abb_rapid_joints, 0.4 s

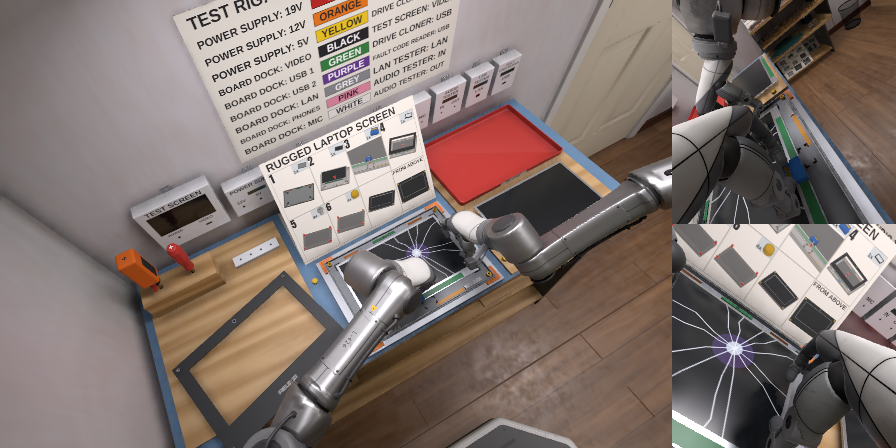R joints 80 49 -102 115 33 -65 106, 651 -103 844, 3 0 -100, 100 -1 3, 28, tips 14 20 124, 17 81 125, 6 47 79, -11 43 70. L joints 57 46 -58 108 87 -61 -24, 590 58 855, 0 0 -100, -2 100 0, 7, tips 17 -35 123, 19 -67 124, 7 -49 68, -11 -46 60. Torso joints 679. Base. Camera 335 300 1726, 51 -17 -85, -46 -88 -10
T_ROB_R: MoveAbsJ [80.4,48.7,-102.1,114.8,32.9,-65.1,106.4], vmax, fine, tool0;
T_ROB_R: g_MoveTo 28.3;
T_ROB_R: Set_thumb [14.4,19.5,124.4];
T_ROB_R: Set_index [16.6,80.9,124.6];
T_ROB_R: Set_middle [6.4,47.1,79.3];
T_ROB_R: Set_ring [-10.6,43.4,70.5];
T_ROB_L: MoveAbsJ [57.4,45.9,-58.3,108.3,86.5,-60.6,-23.7], vmax, fine, tool0;
T_ROB_L: g_MoveTo 7.2;
T_ROB_L: Set_thumb [17.0,-34.5,122.9];
T_ROB_L: Set_index [18.8,-67.3,124.1];
T_ROB_L: Set_middle [6.8,-48.6,67.9];
T_ROB_L: Set_ring [-10.7,-46.5,60.4];
Set_torso [678.6];
Set_base [0.0,0.0,0.0];

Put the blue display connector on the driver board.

T_ROB_R: MoveAbsJ [78.7,52.7,-100.6,109.5,28.3,-51.0,98.9], vmax, fine, tool0;
T_ROB_R: g_MoveTo 27.6;
T_ROB_R: Set_thumb [15.0,19.8,122.2];
T_ROB_R: Set_index [16.8,81.0,123.4];
T_ROB_R: Set_middle [6.4,47.2,80.4];
T_ROB_R: Set_ring [-10.6,43.4,71.8];
T_ROB_L: MoveAbsJ [55.4,52.8,-53.6,101.5,97.0,-64.0,-38.8], vmax, fine, tool0;
T_ROB_L: g_MoveTo 0.0;
T_ROB_L: Set_thumb [18.0,-44.9,118.8];
T_ROB_L: Set_index [20.0,-56.8,119.0];
T_ROB_L: Set_middle [6.8,-48.8,68.0];
T_ROB_L: Set_ring [-10.7,-46.6,61.2];
Set_base [-0.1,-0.1,0.0];
